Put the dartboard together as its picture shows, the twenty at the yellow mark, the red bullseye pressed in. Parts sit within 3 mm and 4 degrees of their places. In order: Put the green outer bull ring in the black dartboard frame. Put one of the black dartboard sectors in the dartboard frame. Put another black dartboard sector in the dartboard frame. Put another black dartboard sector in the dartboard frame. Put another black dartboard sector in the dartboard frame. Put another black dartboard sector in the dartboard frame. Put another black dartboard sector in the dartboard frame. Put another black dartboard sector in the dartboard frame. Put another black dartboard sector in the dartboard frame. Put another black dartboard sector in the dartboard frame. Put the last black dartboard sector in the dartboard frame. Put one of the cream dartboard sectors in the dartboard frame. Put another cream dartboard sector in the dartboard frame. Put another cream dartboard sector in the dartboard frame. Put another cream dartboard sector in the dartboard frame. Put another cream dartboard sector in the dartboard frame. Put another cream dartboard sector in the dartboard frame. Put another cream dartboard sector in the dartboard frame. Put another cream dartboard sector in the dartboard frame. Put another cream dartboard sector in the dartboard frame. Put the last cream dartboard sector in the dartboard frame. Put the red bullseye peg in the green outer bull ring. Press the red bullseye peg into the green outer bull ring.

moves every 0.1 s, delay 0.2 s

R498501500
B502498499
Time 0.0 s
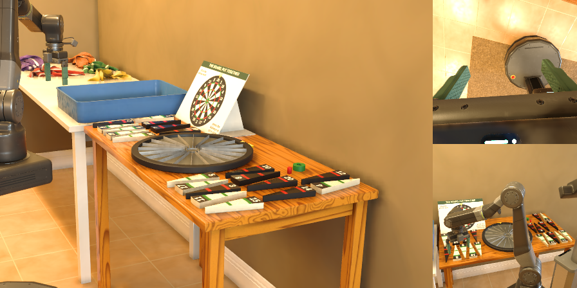C516 R338621875500600500573500431110e316518796

B507492495
B514485489
B521477484
B527471480
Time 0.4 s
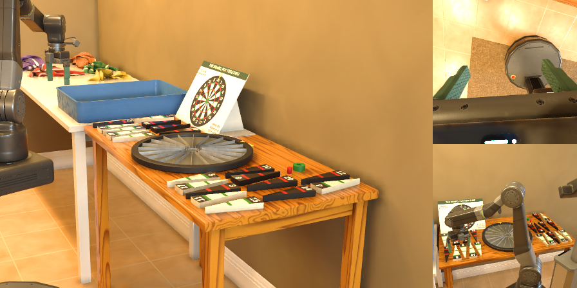C516 R342621874500600500572500430110e318518795

B532465476
B535459472
B539454469
B542452467
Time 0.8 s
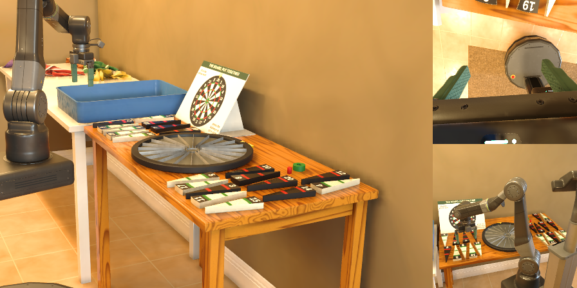C516 R369621871500600500567500426110e337517791

B544451466
B544451465
B543452466
B541454468
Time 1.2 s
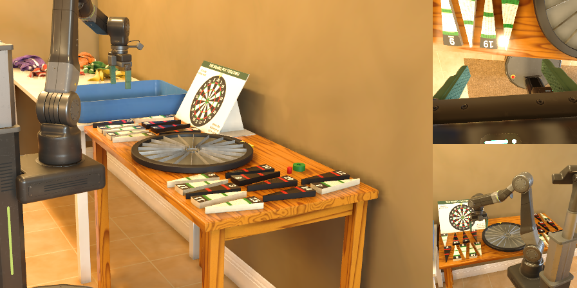C516 R409621862500600500559500419110e368517785

B537457471
B533462474
B529467477
R499501503 B523474481
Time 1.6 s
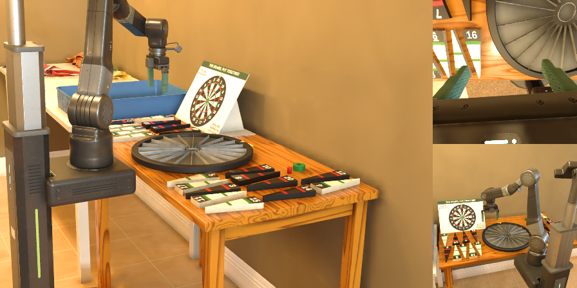C516 R442621851500600500552500414110e399517777

B515482487
B510489492
hold
hold
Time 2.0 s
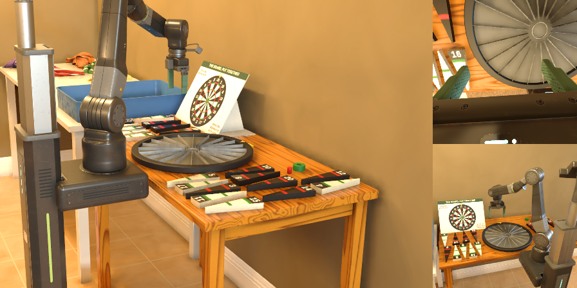C516 R463621842500600500546500411110e417518774

hold
hold
hold
hold
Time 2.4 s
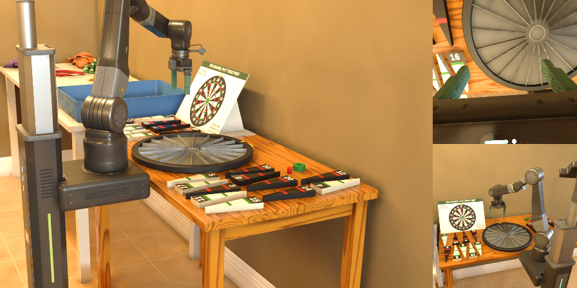C516 R465621842500600500546500411110e420518774

hold
R507502495500500500460
R516506490500500500460
R526510484500500500460
R534512479500500500460
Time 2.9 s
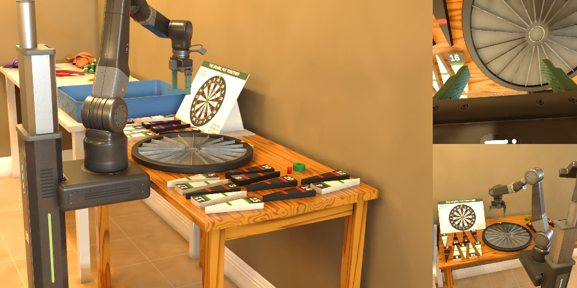C516 R466622841500600500546500411110e420518774

R539514476500500500478
R541515475
R542515475
R542515475
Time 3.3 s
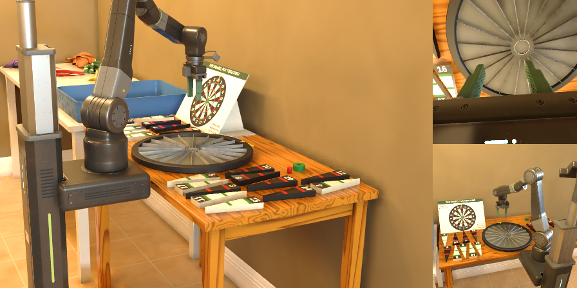C516 R481627833499600500546500411060e427520776

R542516475
R542515475
R542515475
R542515475
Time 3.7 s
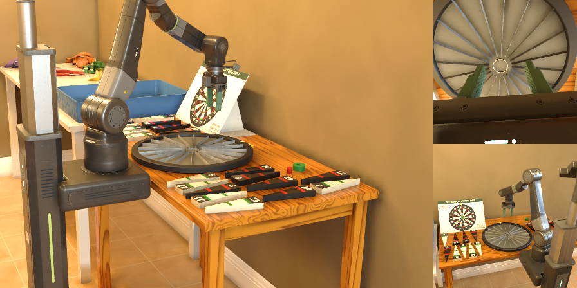C516 R500634822499600500546501411060e438523778

R542516475
R542516475
R541516475
R541515475
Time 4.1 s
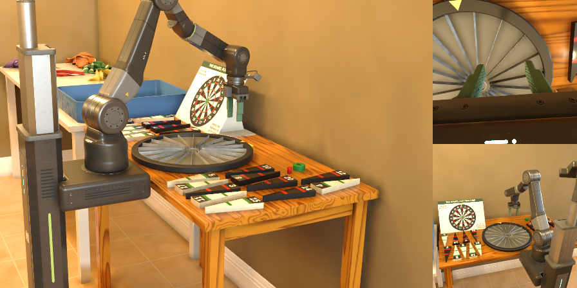C516 R519642811499600500546501411060e452529779

R541516475
R541516476
R541516476
R541517475
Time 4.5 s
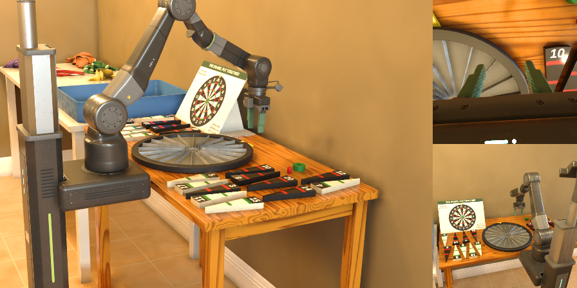C516 R538649800499600500546500411060e466537778

R541518475
R540518476
R538518477
R536519479
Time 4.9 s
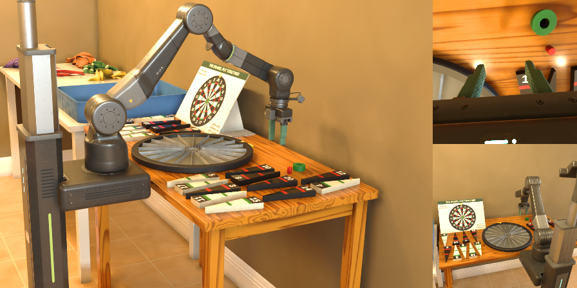C516 R557657790499600500546500411060e481548775

R527518484
R517516490
R507508496
R501502499
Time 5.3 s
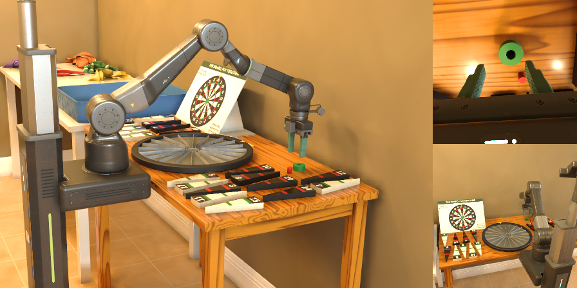C516 R572666780499600500546501411060e493560772

hold
hold
hold
hold
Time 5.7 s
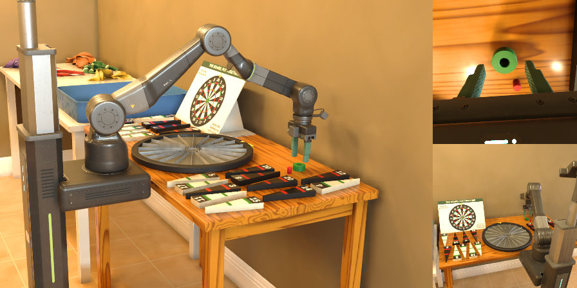C516 R574668779500600500546500411060e495563772

R498498500
hold
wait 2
R499504500
R499510500
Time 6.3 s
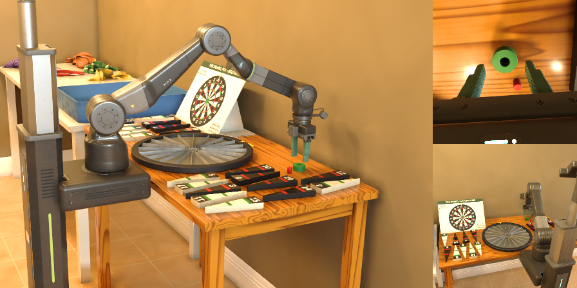C516 R574668779500600500546500411060e494562772

R499512500
R499511500
R499508500
R499505500
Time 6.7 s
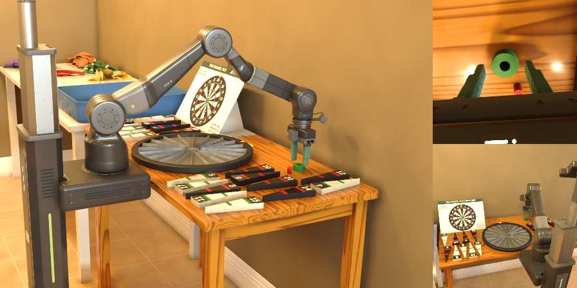C516 R574672779500600500546500411060e496564772

hold
hold
R499499500500500499474
hold
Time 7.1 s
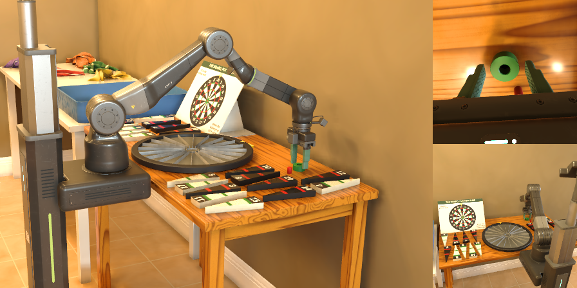C516 R574675779500600500546500411060e496566772

R499499500500500500500
hold
hold
hold
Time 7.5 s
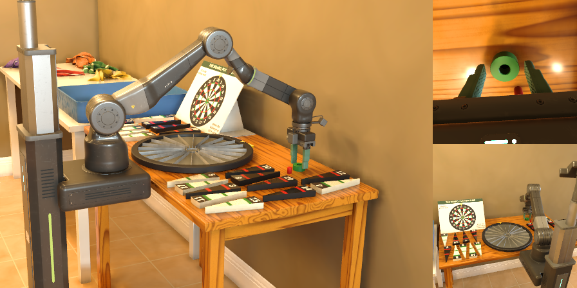C516 R574675779500600500546500411047e496565772

R499497500500500500490
R499489500500500500490
R497479501
R491470503
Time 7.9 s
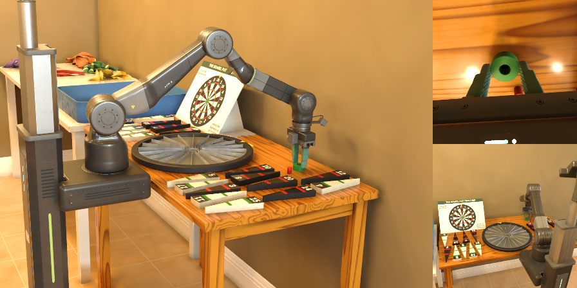C516 R574674779500600500546500411043e496565772

R481467507501500500500
R467472514501500501500
R455482519501500501500
R449491521501500501500
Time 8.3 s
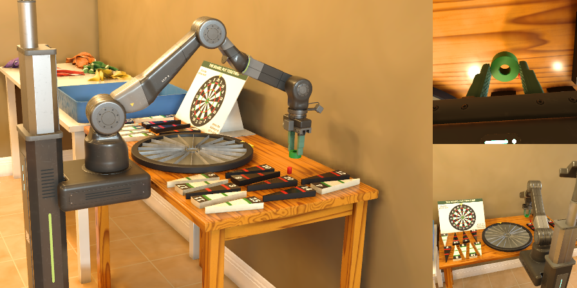C516 R568661782500600501546501411043e490557772

R448496521502500501500
R448498521502500502500
R448499521502500502500
R448499521502500501500
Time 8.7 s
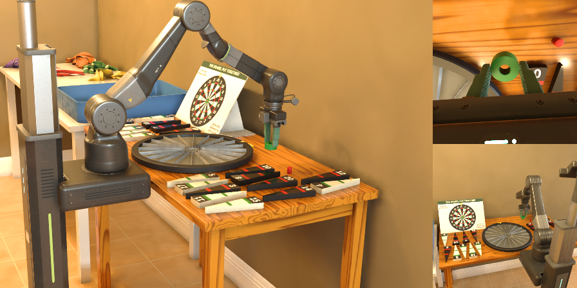C516 R546658791499600503546503411043e477543775

R448499521502500501500
R448499521
R448499521502500501500
R448499521502500502500
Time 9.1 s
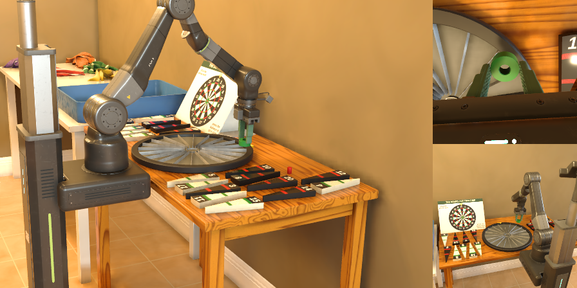C516 R523658800498600506546506411043e463535777

R448500521502500502500
R448500521
R448500521502500501500
R451505520
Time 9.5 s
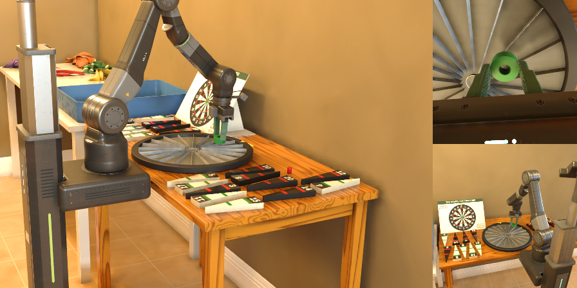C516 R500658810496600508546509412043e450529780

R456512518502500501500
R470518512
R484520505501499501500
R494513502
